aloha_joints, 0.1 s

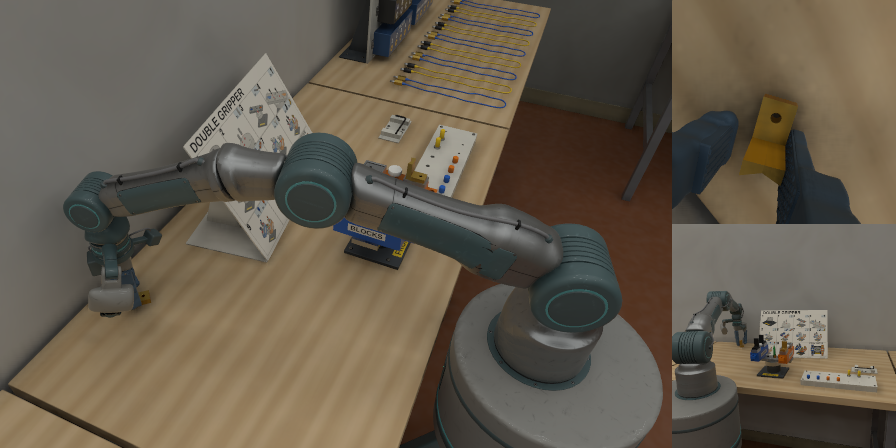R joints -27 66 45 0 69 -30, 705 340 880, 0 0 -100, -83 55 0, 34. Torso joints 174. Base. Camera 10 661 1695, 42 -61 -67, -81 -59 3
[-0.467, 1.154, 0.780, -0.002, 1.203, -0.520, 0.38, 0.174, 0.000, 0.000, 0.000]

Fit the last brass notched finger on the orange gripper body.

[-0.467, 1.156, 0.778, -0.002, 1.205, -0.520, 0.00, 0.174, 0.000, 0.000, 0.000]
